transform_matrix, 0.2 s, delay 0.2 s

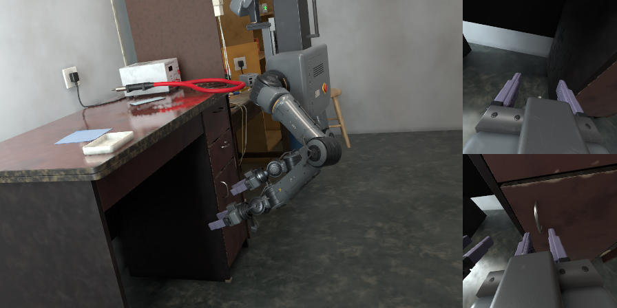R 278 183 134, 86 32 -40, 35 -94 0, 36. L 262 392 87, 93 12 -35, 13 -99 0, 75. Base. Camera -656 1746 868, 49 -82 -30, -87 -46 -15
right matrix: 0.381 0.346 0.857 0.278 0.138 -0.938 0.318 0.183 0.914 -0.003 -0.405 0.134; gripper: 0.036
left matrix: 0.345 0.125 0.930 0.262 0.042 -0.992 0.118 0.392 0.938 -0.001 -0.347 0.087; gripper: 0.075
base: 0.000 0.000 0.000

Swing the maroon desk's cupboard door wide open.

right matrix: 0.383 0.330 0.863 0.310 0.131 -0.944 0.303 0.197 0.914 -0.002 -0.405 0.134
left matrix: 0.345 0.124 0.930 0.262 0.043 -0.992 0.117 0.390 0.938 0.000 -0.348 0.086
